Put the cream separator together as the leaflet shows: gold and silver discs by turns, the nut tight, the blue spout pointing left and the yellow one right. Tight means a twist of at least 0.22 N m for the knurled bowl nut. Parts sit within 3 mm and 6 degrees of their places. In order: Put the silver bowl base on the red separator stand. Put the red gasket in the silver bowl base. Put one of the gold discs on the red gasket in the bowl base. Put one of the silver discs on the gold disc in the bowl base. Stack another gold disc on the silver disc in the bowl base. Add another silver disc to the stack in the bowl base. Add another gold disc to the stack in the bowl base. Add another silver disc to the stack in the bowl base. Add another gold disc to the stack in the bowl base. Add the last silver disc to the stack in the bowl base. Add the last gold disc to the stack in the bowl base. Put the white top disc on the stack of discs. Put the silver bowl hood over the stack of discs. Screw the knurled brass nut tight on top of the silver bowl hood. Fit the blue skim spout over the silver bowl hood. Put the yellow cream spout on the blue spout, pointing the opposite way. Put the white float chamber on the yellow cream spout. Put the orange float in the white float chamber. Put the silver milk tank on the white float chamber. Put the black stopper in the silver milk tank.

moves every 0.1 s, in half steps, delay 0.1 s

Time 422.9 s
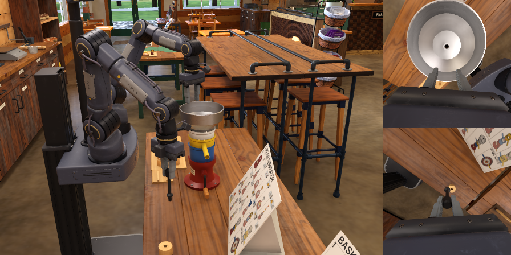C521 R480642516500600500576500435021e420539542 L497614632500600500426500433044e441544686

R528410597 L398534585501500502540
R529412601 L401556581501502502540
R529414601 L406568577501502502528
R528416602 L412570572
R528420604500502500500 L426562559500502500500
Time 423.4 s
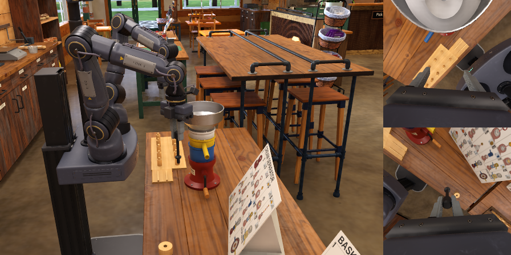C521 R487618541500600500576500435021e412538545 L472623653500600500426500433084e414538699

R530424607 L440552546500504500500
R531428609 L460536532
R532432615 L474524521
R532444617 L489510510
R534452621 L495502503
